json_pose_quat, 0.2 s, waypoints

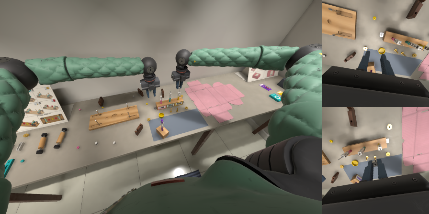R 682 -334 205, 0 -1 -100, 1 -100 1, 13. L 664 -126 199, 0 -1 -100, -1 -100 1, 31. Base. Head -17 49. Camera 139 -28 694, 62 -19 -76, -30 -95 0
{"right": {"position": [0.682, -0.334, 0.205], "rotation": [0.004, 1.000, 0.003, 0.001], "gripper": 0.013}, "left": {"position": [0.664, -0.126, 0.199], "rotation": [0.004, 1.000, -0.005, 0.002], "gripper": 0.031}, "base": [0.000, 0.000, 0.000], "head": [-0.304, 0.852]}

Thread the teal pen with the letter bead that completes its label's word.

{"right": {"position": [0.690, -0.282, 0.205], "rotation": [0.003, 1.000, 0.002, 0.002], "gripper": 0.009}, "left": {"position": [0.651, -0.075, 0.191], "rotation": [0.003, 1.000, -0.005, 0.000]}, "head": [-0.303, 0.852]}
